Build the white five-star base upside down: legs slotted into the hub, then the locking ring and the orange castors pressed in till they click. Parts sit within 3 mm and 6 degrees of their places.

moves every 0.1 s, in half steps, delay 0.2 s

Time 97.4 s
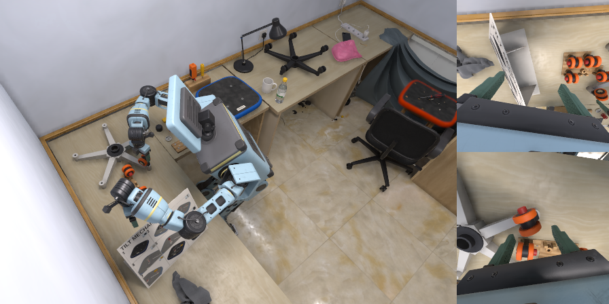C553 R396864506500600501581500442074e399814581 L411818395500600500462500592110e477796376

R512502427501584502500e490488425
R512502427501584502500
R512500427499584503500
R512500427499582503500
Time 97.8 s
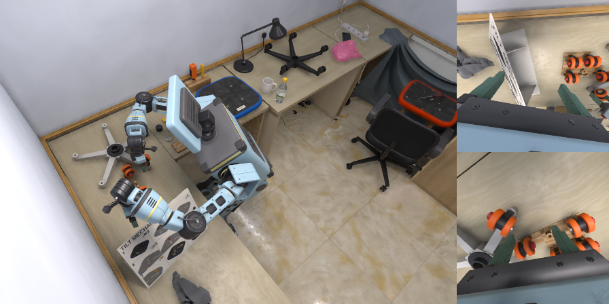C553 R398863490500600501533501406074e396813565 L411818395500600500462500592110e477796376

R512500427498582501500
R510502427500582500500
R509504434500574500500
R509508445499564503500
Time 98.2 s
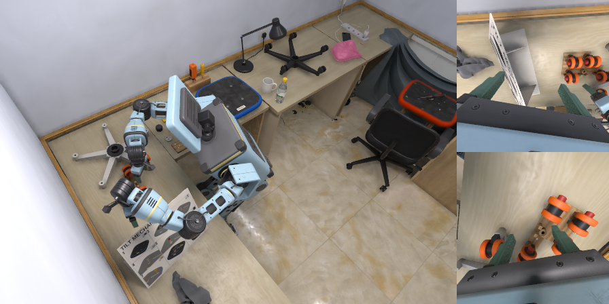C553 R401863473499600501471501404074e396812549 L411818395500600500462500592110e477796376

R507516457499552503500
R506522466498540501500e508500467
R503522480498524501500e504504483
R501518491498510501500
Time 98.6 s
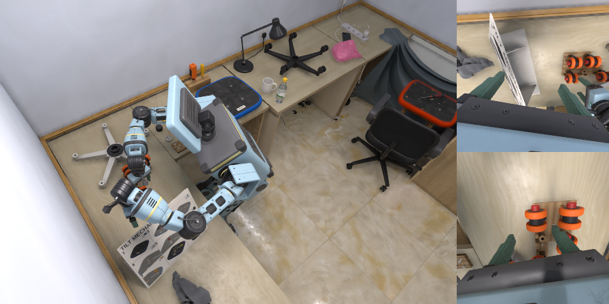C553 R402865461499600501429500430074e398812536 L411818395500600500462500592110e477796376

hold
hold
R500500500
hold
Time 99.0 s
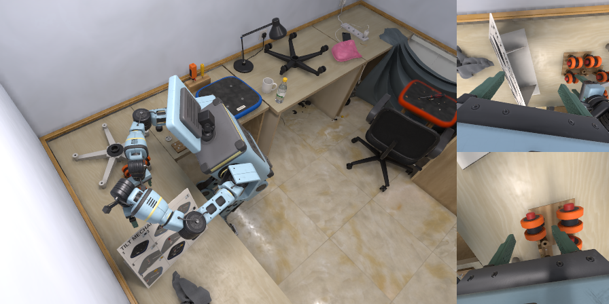C553 R403869458499600500421499439074e398813534 L411818395500600500462500592110e477796376

R500502500
R497510503
R494522507501498497500
R492538507
R493550505499500498500
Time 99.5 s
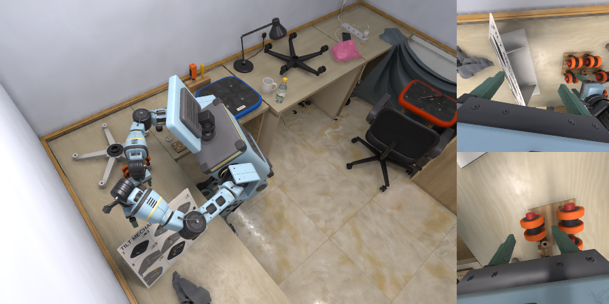C553 R402870458499600500421499438074e398814534 L411818395500600500462500592110e477796376

R498554501
R500552500
R500544500
R500534500
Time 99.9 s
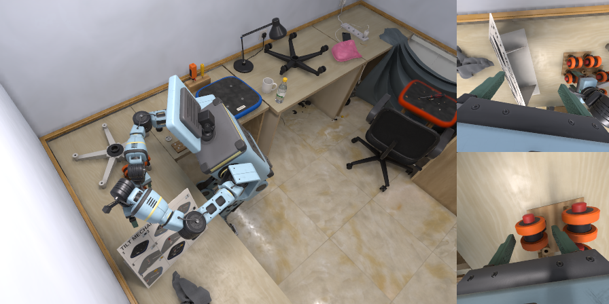C553 R401881459500600500422501438074e398819535 L411818395500600500462500592110e477796376

R500522500
R500514500
hold
hold
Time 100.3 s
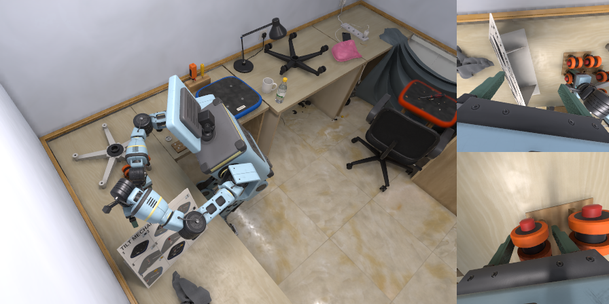C553 R401888459500600500422500438074e398824535 L411818395500600500462500592110e477796376

R500500500500500500460
R500500500500500500460
R500500500500500500460
R500500500500500500490
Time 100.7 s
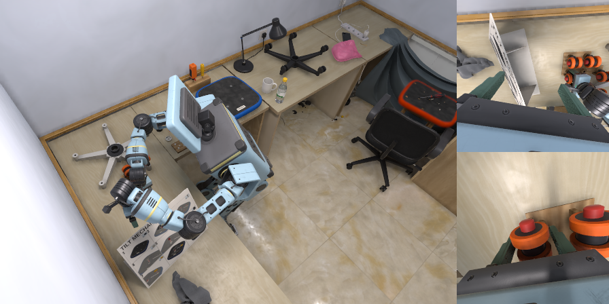C553 R401888459500600500422501438060e398824535 L411818395500600500462500592110e477796376

R500500500500500500490
R500500500500500500490
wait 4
R500486500
R500468500
R501438502500502500500
R500412506500504500500
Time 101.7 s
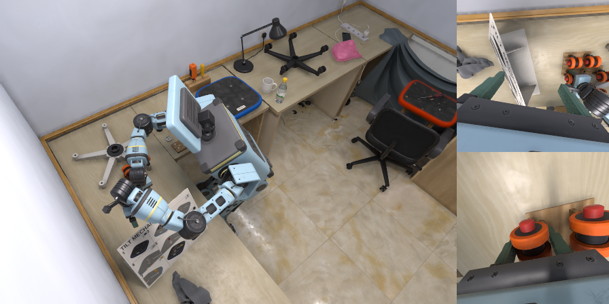C553 R401887459500600500422500438058e398824535 L411818395500600500462500592110e477796376

R497400520500514500500
R494406539502530499500e495442536
R489430565502550499500
R485456588500566500500
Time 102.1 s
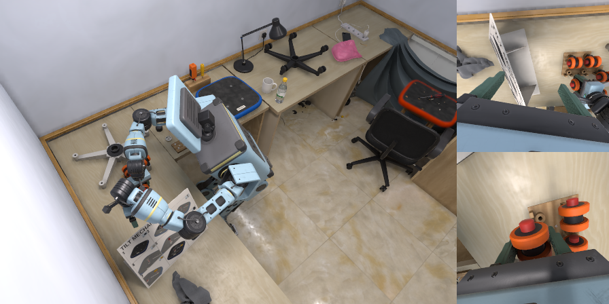C553 R401870461500600500418500442058e397815538 L411818395500600500462500592110e477796376

R482482603502578499500
R483494610502584499500
R483500610502584499500
R482500608502584499500
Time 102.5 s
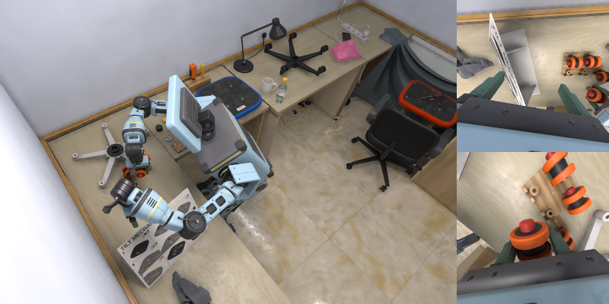C553 R398859479500600500401500486058e396808556 L411818395500600500462500592110e477796376

R481500611502584499500
R481500611503584501500e532496605 Le500502500
R483500610503584501500e538494599
R482498608502584499500
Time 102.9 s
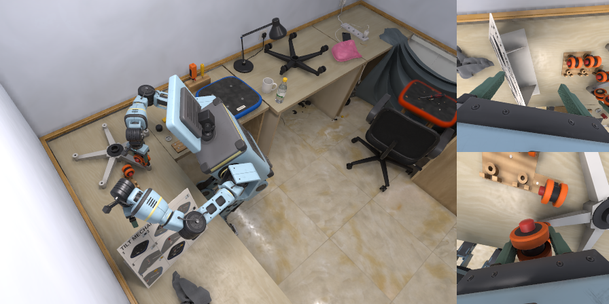C553 R395859504501600500413501549058e399809580 L411818395500600500462500592110e477796376

R480498609502584499500
R482500608502584499500
R483500610503584501500
R482500608503584501500
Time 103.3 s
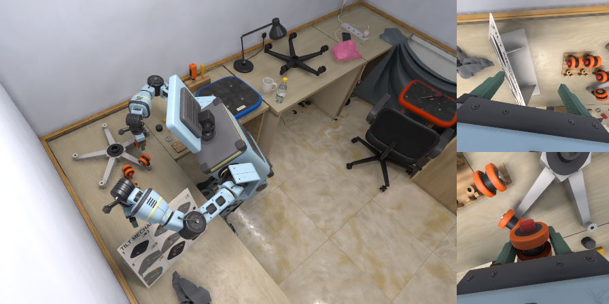C553 R391859528501600500460500592058e409809602 L411818395500600500462500592110e477796376

R482500608500584500500
R484502607500582500500
R484516596502572499500
R486532580503560501500
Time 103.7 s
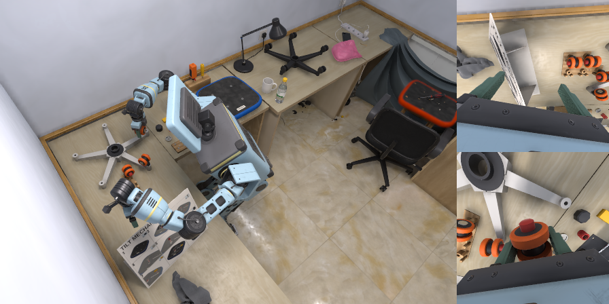C553 R387860552501600500524500597058e423813619 L411818395500600500462500592110e477796376

R491544553503542501500
R494548528502524499500
R498538511500510500500
R500524504
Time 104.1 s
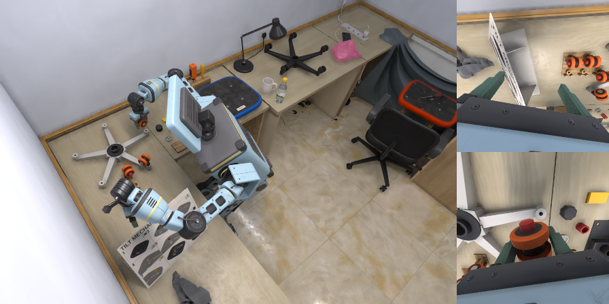C553 R385866570501600500565499576058e434817627 L411818395500600500462500592110e477796376

hold
hold
hold
R499500498
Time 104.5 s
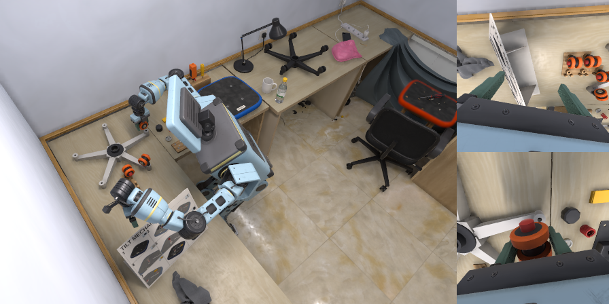C553 R385872572501600500568499573058e436818628 L411818395500600500462500592110e477796376

R499502498
R497512503502500499500
R494522507503500501500
R496524506
R499518503
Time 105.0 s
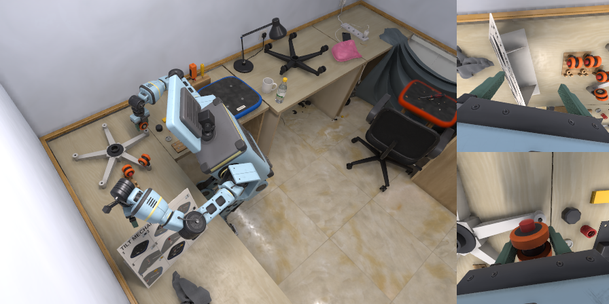C553 R384873572501600501568499573058e435818628 L411818395500600500462500592110e477796376

R500510500
R500508500
R500508500
R500510500
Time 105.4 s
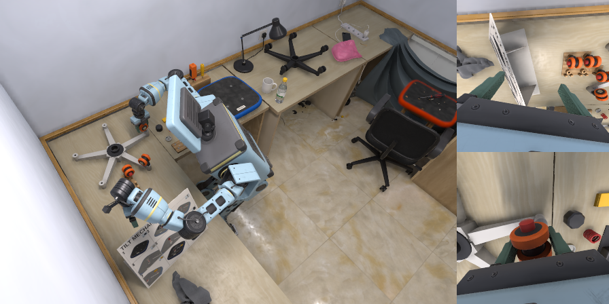C553 R384878573500600502568499573058e435818628 L411818395500600500462500592110e477796376

R500506500
hold
hold
R500506500
